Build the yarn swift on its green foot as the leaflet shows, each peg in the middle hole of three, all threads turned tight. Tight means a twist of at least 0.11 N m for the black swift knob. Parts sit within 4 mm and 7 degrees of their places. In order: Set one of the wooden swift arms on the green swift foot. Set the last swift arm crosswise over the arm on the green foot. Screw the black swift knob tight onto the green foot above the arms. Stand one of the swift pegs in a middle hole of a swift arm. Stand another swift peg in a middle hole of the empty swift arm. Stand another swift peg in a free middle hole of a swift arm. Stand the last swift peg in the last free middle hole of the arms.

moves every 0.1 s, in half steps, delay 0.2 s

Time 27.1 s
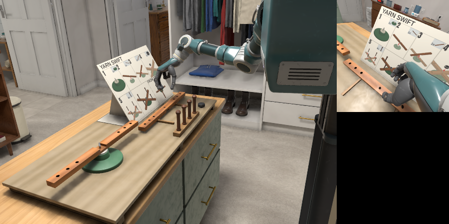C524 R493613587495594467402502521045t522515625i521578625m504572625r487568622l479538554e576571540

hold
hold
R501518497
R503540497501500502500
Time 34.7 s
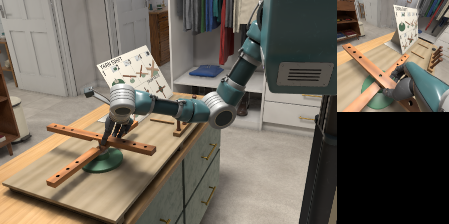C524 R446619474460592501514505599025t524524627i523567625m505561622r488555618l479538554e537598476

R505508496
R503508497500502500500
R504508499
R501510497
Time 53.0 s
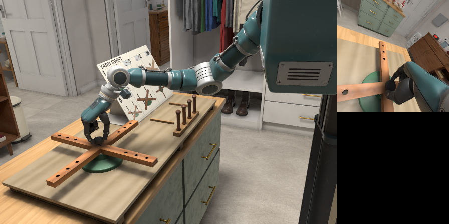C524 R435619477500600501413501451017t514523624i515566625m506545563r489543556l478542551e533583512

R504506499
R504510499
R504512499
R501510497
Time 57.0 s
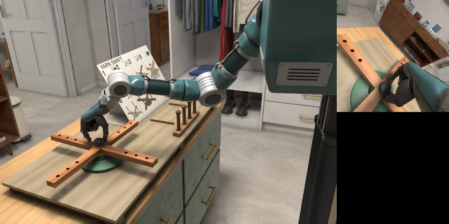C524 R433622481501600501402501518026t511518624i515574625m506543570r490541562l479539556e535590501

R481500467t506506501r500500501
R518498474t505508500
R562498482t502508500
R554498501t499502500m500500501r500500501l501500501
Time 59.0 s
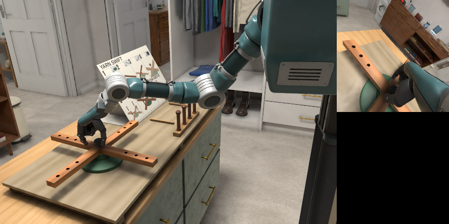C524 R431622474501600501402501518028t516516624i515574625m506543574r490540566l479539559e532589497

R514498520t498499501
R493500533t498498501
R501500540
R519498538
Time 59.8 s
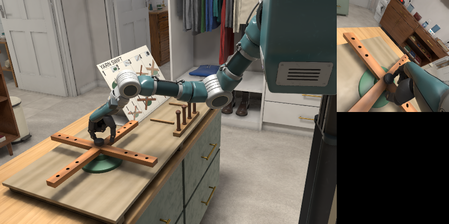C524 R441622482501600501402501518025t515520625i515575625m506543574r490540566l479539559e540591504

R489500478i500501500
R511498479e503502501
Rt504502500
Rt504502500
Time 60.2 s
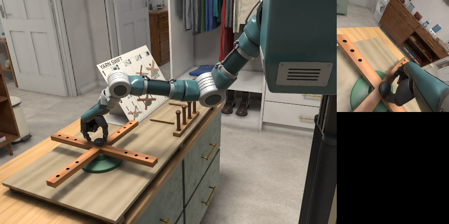C524 R433622482501600501402501518026t512518624i515574625m506543574r490540566l479539559e535590501

Rt505502500
Rt505503500
R499498487t506503500
R497498471t506504500
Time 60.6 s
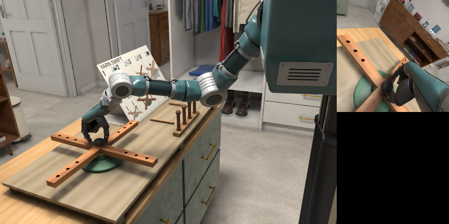C524 R434622481501600501402501518026t512517624i515574625m506543574r490540566l479539559e535589502

R489498461
R477498464t506507499
R496498474
R545498478t501507499
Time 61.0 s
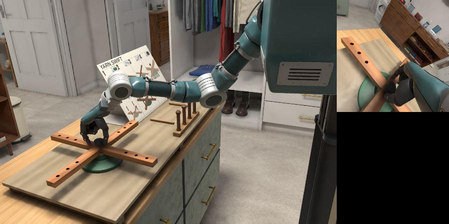C524 R433622476501600501402501518028t517516625i515574625m506543574r490540566l479539559e532589498

R565500492t498501500
R534498510t496498500
R499498526
R496500538t498498501
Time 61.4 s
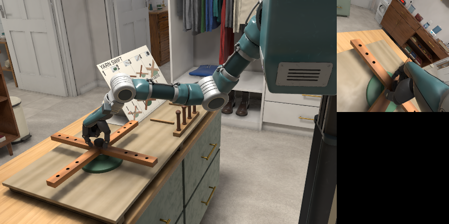C524 R439622473500600501402500518022t518522624i515576625m506543575r490540566l479539559e538592500

R511500541i500498500
R526498533i500497500
R505500524i500495500
R455500517i500494499
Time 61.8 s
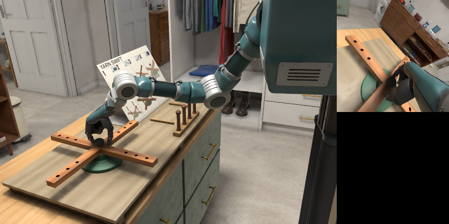C524 R439622480501600501402501518026t515520625i515578626m506543575r490540566l479539559e540592504

R439500504
R469498486i500501500
R504500471t500500499
R506498459t503503499
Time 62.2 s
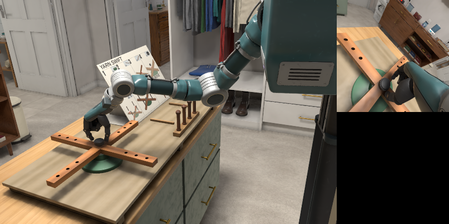C524 R433622483501600501402501518024t515519625i515572625m506543575r490540566l479539559e535589502

R491498456
R477498462t506505500
R497498471t505508500
R545498478t504509499
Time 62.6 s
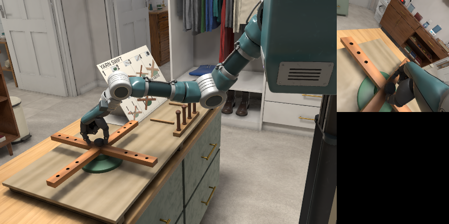C524 R433622476501600501402501518030t513514624i515574625m506543575r490540566l479539559e532590498

R565498492t501504500
R534498510t499499500
R499498526t498498500e502492521
R496500538t498498500
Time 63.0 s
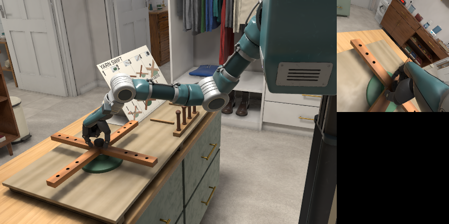C524 R439622473501600501402500518023t517522624i515576626m506543575r490540566l479539559e538593499

R510500541
R525500531i499497499
R505500524i499495499
R455500517
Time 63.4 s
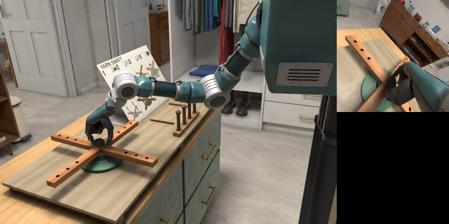C524 R439622480501600501402501518026t515520624i515578626m506543575r490540566l479539559e540592504

R438498507i500497500
R469498486i501500500
R503498469
R507498458i500501500
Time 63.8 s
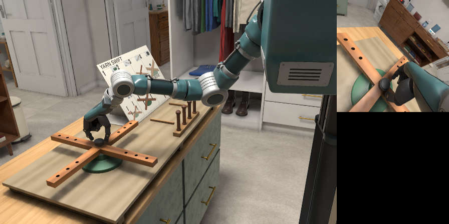C524 R433622483501600501402501518025t515519624i514573625m506543574r490540566l479539559e535589503

R491498456t505503500
R477498462
R497498471t505507500
R545498478t503509500
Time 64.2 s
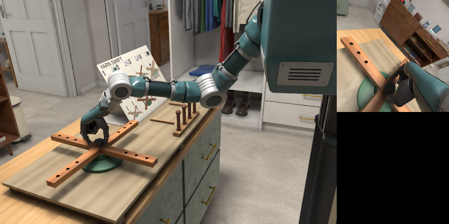C524 R433622476501600501402501518030t513514624i515574625m506543575r490540566l479539559e532590498

R563500491t500505500
R534498510t498500500
R501498525t498498500
R496500538t499497500i500498500
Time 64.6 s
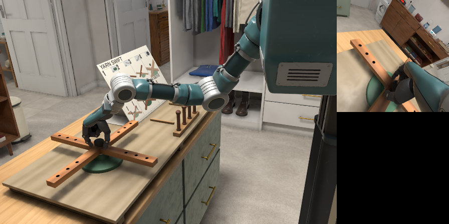C524 R439622473501600501402500518022t517522624i515575625m506543575r490540566l479539559e538593499

R510500541
R526500533
R505498524i500495500
R455500517
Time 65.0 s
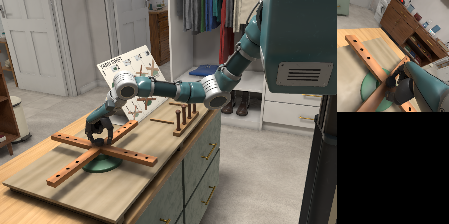C524 R439622480501600501402501518026t515519624i515578625m506543575r490540566l479539559e540592504

R438500505
R468500484i499500500e472486489
R504498477i500501500
R511496483t503503500
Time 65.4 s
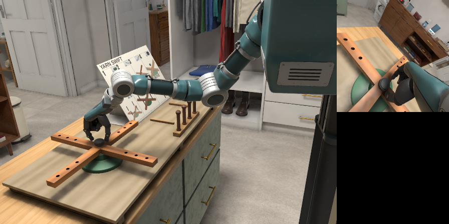C524 R433622483502600501402501518026t514517625i515573625m506543575r490540566l479539559e534589502

Rt504504500i500501500
hold
Rt505504500
R502498493
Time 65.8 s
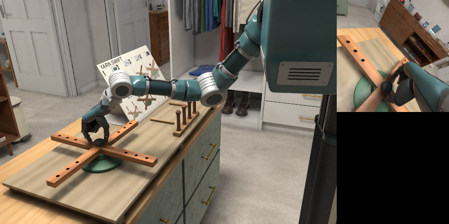C524 R434622481501600501402501518026t512517624i515574625m506543575r490540566l479539559e535589502

R498498479
R493500464t506505500
R483498462
R481498469t506508499
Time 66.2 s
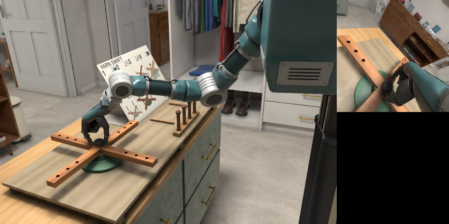C524 R434622479501600501402501518028t513516625i515574625m506543575r490540566l479539559e534590500

R518498476t502508499
R562498482t499504499
R554498501t497498500
R514498520t497496500
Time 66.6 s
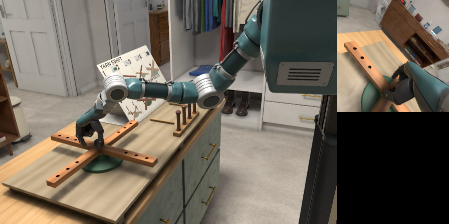C524 R434622473501600501402501518021t519523624i515574625m506543575r490540566l479539559e536592498

R494500534t497497501
R501500542
R519500538
R522500528i499496500
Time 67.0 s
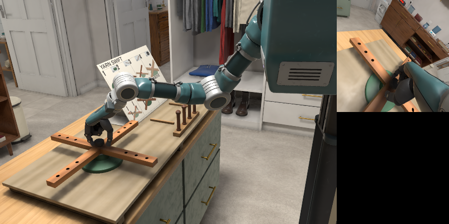C524 R438622477501600501402501518026t515520624i515577626m506543575r490540566l479539559e538591502

R482500520i500495499
R439500513i500495499
R449498496i500499500
R489498476i500501500
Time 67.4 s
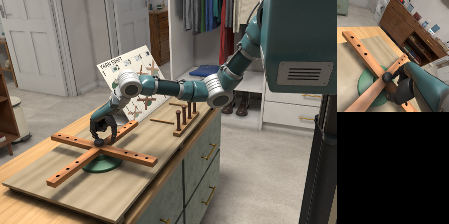C524 R437622483501600501402501518024t515519625i515574625m506543575r490540566l479539559e536590503

R509496462t502502499
R500498455
R484498459t505503499
R481498467t506506499
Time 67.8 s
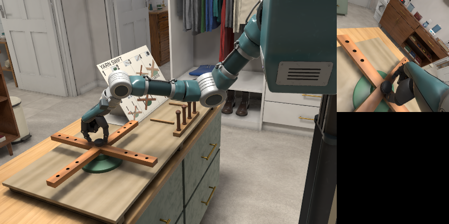C524 R434622479501600501402501518028t511516625i515574625m506543575r490540566l479539559e534590500

R518498476t505508499e509506501
R560498483t503507500
R554498501t499501500
R515498518t498498501
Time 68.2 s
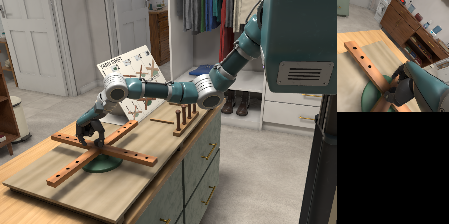C524 R434622473501600501402501518023t517520624i515574625m506543575r490540566l479539559e536591499

R495500532
R501500542i499499500
R519500538t499500500i499498500
R522500528i499496500
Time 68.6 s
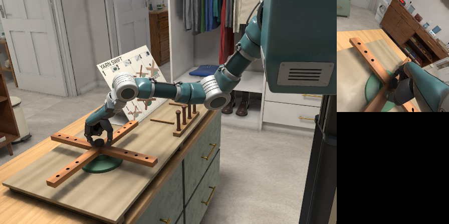C524 R438622476501600501402501518026t516519624i515577625m506543575r490540566l479539559e538591502

R482500520i500495500
R439500515i501495500
R449498496i501499500
R489498476i500501500
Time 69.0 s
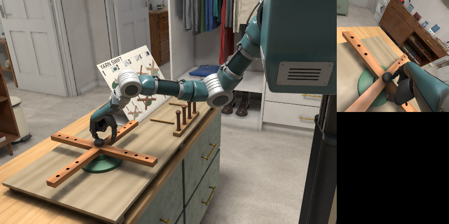C524 R437622483501600501402501518024t515519624i515574625m506543574r490540566l479539559e536590503

R509496462
R500498455t504502500
R483498457t505503500
R480498465t507505500
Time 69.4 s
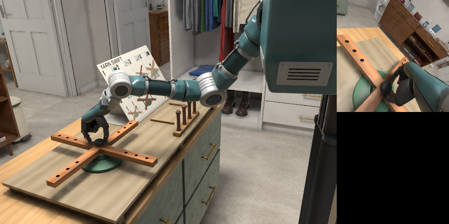C524 R434622479501600501402501518027t511516624i515574625m506543575r490540566l479539559e534590500

R520496473t506508500
R562498482t503508499
R554500501t500502500
R514498520t498499500
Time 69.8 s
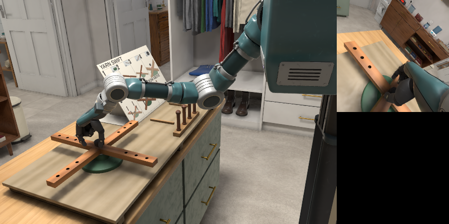C524 R434622473501600501402501518024t517520624i515574625m506543575r490540566l479539559e536592498

R494500534
R501500542t498498500e505490528
R518498540i499498500
R523498527
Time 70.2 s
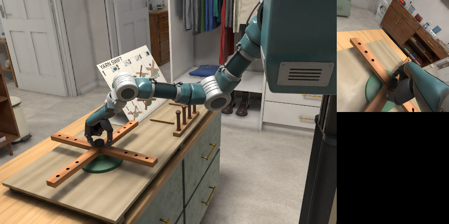C524 R438622476501600501402501517025t516520624i516577626m506543575r490540566l479539559e538592502

R502500512i500495499
R471500498
R464500480
R477498468i500501500
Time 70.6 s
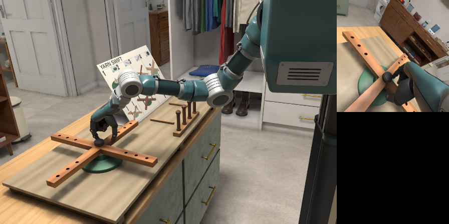C524 R441622482501600501402501518025t515519624i515575626m506543575r490540566l479539559e541591505

R494498472
hold
hold
hold
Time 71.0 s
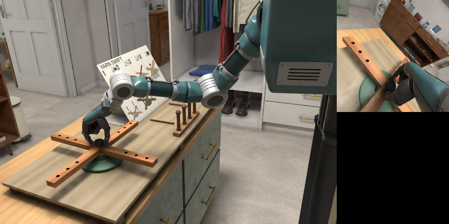C524 R435622477501600501402501518024t515519624i515574625m506543575r490540566l479539559e536590501

Rt500505500i500496500
hold
Rt500505500
Rt500499500i500496500
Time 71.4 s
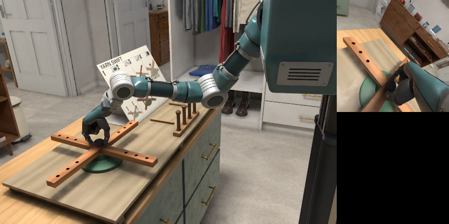C524 R435622477501600501402501518022t515521624i515572625m506543575r490540566l479539559e536590501

hold
Ri500497501
Ri500496500
Ri500495500
Ri500496500
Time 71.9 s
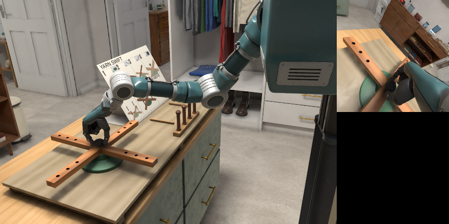C524 R435622477501600501402501518020t515520625i515568626m506543575r490540566l479539559e536590501

Rt501508499i501493498m500500499
Rt501512498i502489497m500500497r500500497l501500497
hold
R501498497500508500500t500511498i501489497m500500497r500500497
R500498500500520500500t500511498i501488497m500500497r500500497l501501497
R500498500500530500500t501512498m500500497
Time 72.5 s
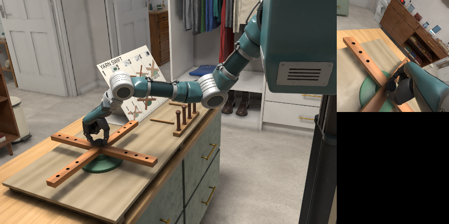C524 R435622477501600501402501518017t515522624i516565626m506544572r490540563l479539557e536590501

R502498499500534500500m500500497r500500497
R502498499501534502500t503515497i501486496m500500497r500501497l500500498e488500481
R502498499503534501500t505518496i502483495m500500497l500500498e482492492
R502498499502534499500t505520495i502481493m500500497r500501497
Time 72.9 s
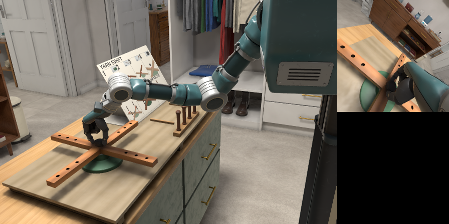C524 R435622477501600500409501541017t512522624i516565626m507544568r490541560l479540554e534592496

R500498500500536500500t507522494i503479492m500500497l500501499e480494482
R502498499500536500500t507524494i503478492r500501498l500501499
R502498499502534499500m500501498
R502498499502534499500t509524493r500501499l500501499
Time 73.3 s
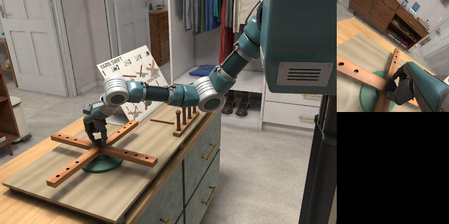C524 R435622478501600500419501559016t511522624i516564625m507544564r490541557l479540552e531591494

R502498499500534500500
R502498499500528500500
hold
R502496499502506499500t512524493r499501499
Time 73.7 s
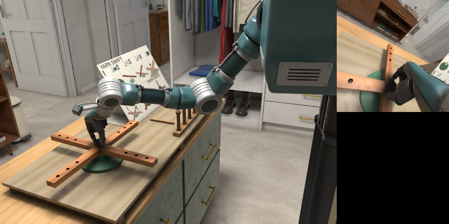C524 R435622478501600500435501576016t510523624i516564625m507545563r490542556l478541551e528590488

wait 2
Rt510518496i502484495
Rt503506499i500495498
Rt500499500i500501500
Rt500499500
R501496497t501499500i500502500
Rt501498500i500502500
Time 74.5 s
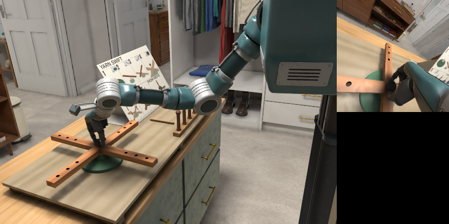C524 R435622478502600501438500578019t509521624i516565625m507545563r490543556l478542551e527590487

Rt501495500i500507500m500500502r500499501l500499501
Rt503491500i499513500m500499506
Rt503488500i499516500r500498506l501498505
Rt503493500i499511500m500500506r500499504l501499504
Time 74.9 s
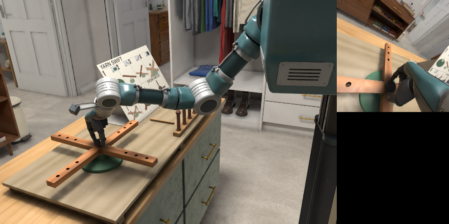C524 R435621478502600501438500579023t510518624i516568625m507545563r490543556l478541551e527590486

Rt502497500m500500506l501498504
Rr500499505l500500504
Rt501501500
Rr500500504
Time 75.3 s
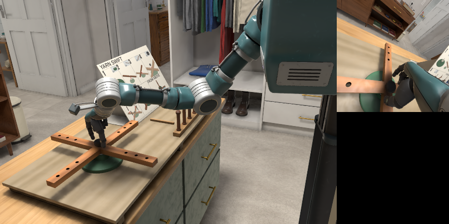C524 R435621478502600501438500579040t514509624i515584626m507544572r490541561l479539556e527590486

R502494499r500500502l501500501
R502478499
R502462499
R506446504
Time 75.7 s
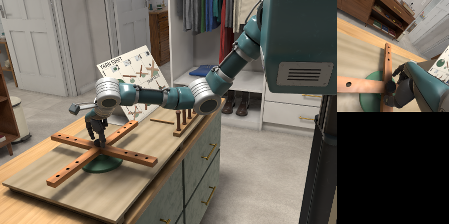C524 R435621478502600501438500579039t515509624i515584626m507544574r490540566l479539559e527589487

R509440512
R510442515
R508454514
R505472507
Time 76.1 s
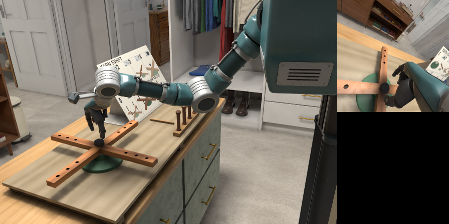C524 R436612479501600501438500579039t515509624i515584626m507544574r490540566l479539559e526588488

hold
hold
hold
hold
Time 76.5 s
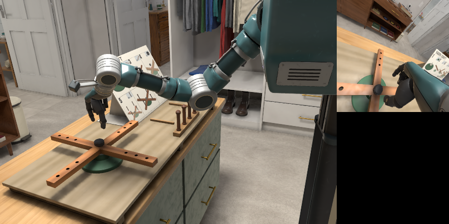C524 R437605481502600501438500579039t515509624i515584626m507544574r490540566l479539559e525587489

Rt500497501i501504501m499500505
Rt500491501i503511501m499502521
Rt500484500i505516500m498522542
R502498499t500483498i506514499m500555544
Rt500487498i506510498m501553528
Rm502536509
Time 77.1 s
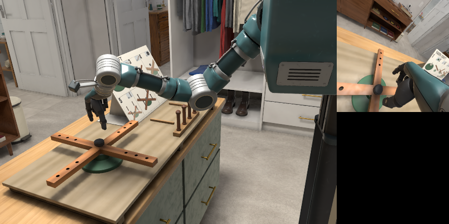C524 R437606481502600501438500579056t515500625i518596627m505547598r490540566l479539559e525587489

Rm501517500
hold
R504500500t500503501i500497501m500498499e502498510
R521498515499500503500t500508502i500491501m500489500
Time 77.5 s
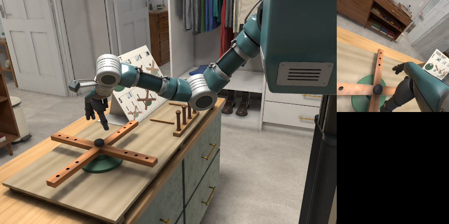C524 R437605481502600501438500579096t515488623i524605624m506604626r490540566l479539559e525587489

R542496535498500505500t500511502i500488501m500489500
R565496556496500506500t500512501i500489500m500488500
R578494568494500507500t500510500i500490500m500488500
R584494573494500507500t500508500i500490500m500488500
